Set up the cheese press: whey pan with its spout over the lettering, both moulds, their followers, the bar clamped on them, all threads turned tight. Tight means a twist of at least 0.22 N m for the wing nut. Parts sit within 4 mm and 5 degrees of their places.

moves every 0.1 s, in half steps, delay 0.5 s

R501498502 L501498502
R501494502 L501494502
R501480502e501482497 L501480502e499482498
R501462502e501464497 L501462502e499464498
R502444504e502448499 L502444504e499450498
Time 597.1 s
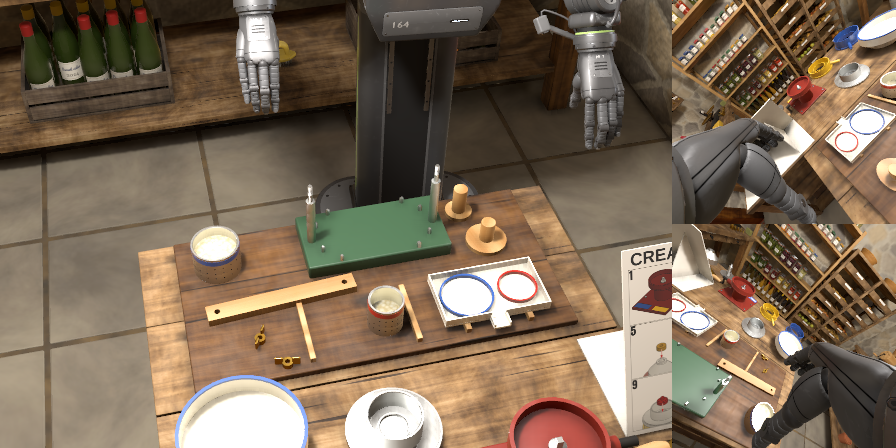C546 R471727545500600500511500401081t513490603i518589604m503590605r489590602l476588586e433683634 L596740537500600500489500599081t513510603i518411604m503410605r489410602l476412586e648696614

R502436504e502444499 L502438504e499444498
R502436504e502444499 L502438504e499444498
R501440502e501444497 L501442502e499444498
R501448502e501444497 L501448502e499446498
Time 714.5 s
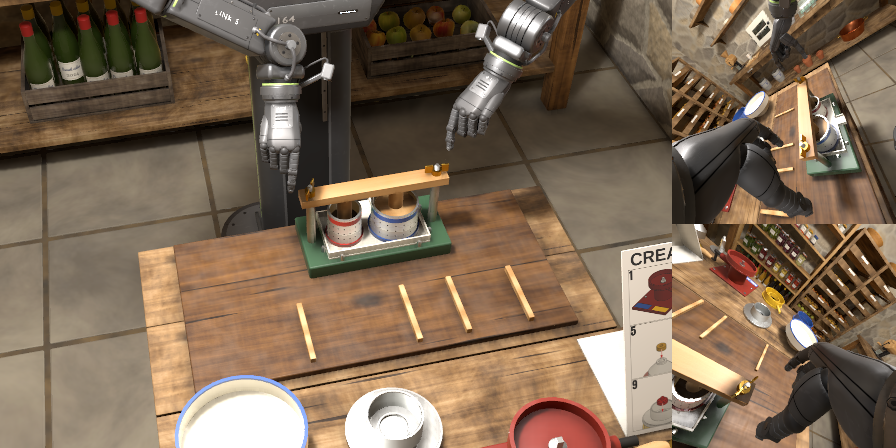C546 R476759533499600500505500400048t513498604i513581605m505536562r492533556l482533550e414676556 L556756553500600499570500571049t513503605i513418605m506464562r492466555l482467550e613702627

hold
hold
hold
hold
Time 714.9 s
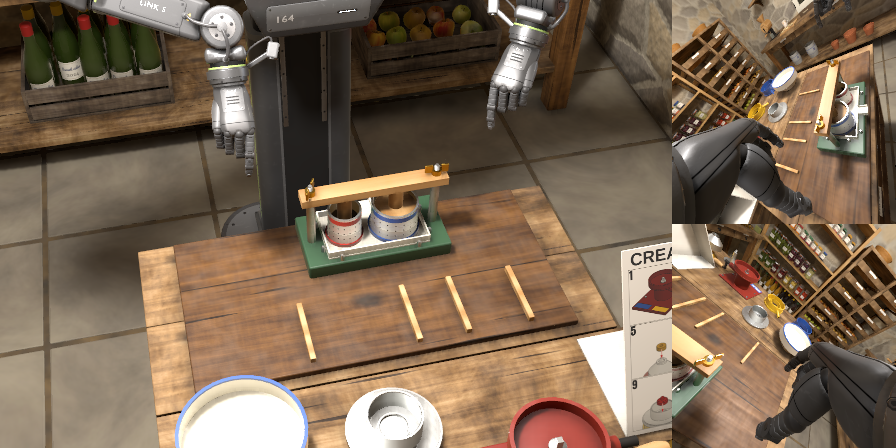C546 R459750532500600500520500402048t513498604i513581605m505536562r492533556l482533550e384686569 L567749558500600500546500589048t513502605i513419605m506464562r492466555l482467550e615707643

R499498503
hold
hold
hold
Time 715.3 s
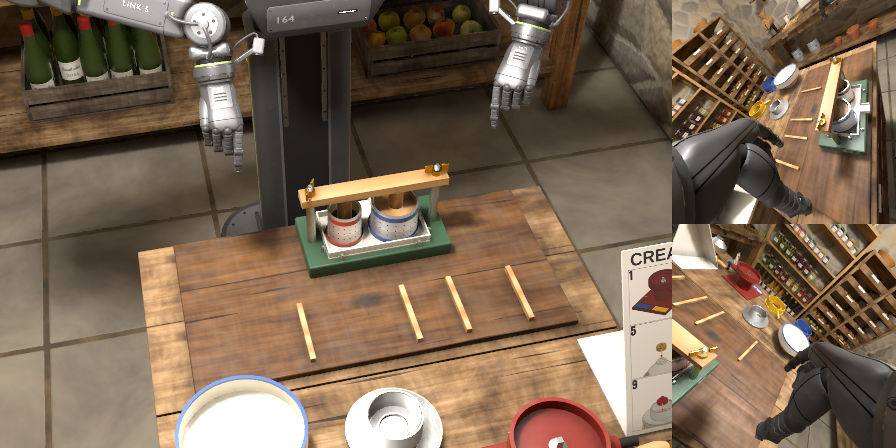C546 R456749532500600500522500402048t513498604i513581605m505536562r492533556l482533550e378691573 L568749558501600500545499589048t513502605i513419605m506464562r492466555l482467550e615708644

hold
hold
hold
hold
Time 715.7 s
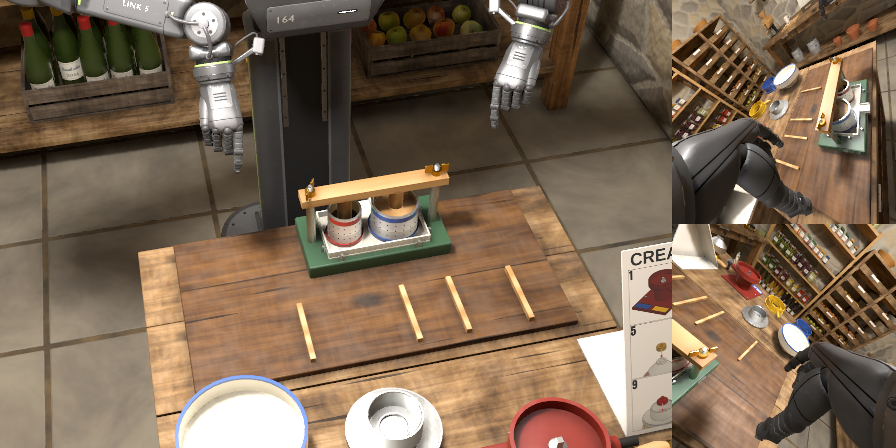C546 R456749532500600500522500402048t513498604i513581605m505536562r492533556l482533550e378691573 L568749558501600500545499589048t513502605i513419605m506464562r492466555l482467550e615708644

hold
hold
hold
hold
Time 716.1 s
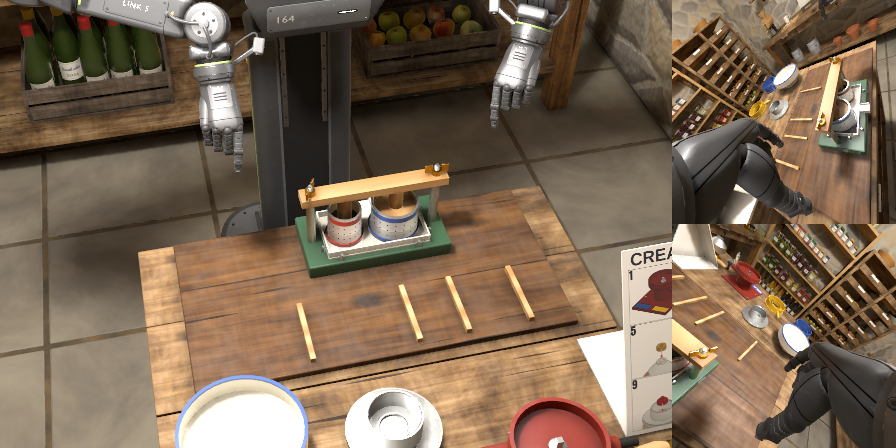C546 R456749532500600500522500402048t513498604i513581605m505536562r492533556l482533550e378691573 L568749558501600500545499589048t513502605i513419605m506464562r492466555l482467550e615708644

done
